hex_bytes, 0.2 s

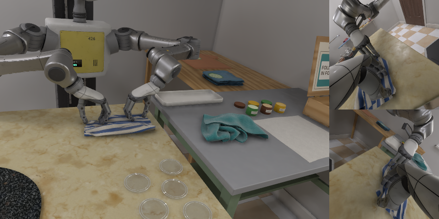R -211 469 815, 0 100 0, 91 0 42, 38, tips 14 23 134, 24 78 135, 6 78 135, -11 78 132. L -53 469 890, 0 100 0, 91 0 42, 37, tips 14 -24 134, 25 -77 135, 6 -78 135, -11 -78 132. Base. Camera 1245, 6 44 90, 99 -13 0

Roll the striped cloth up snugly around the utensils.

7FB803805800800800A4D7FD8237FD80D7FD80B80180080E8007F3801800800800800800800A717FA7E67FF80080080080780E7FE80080D800800800800
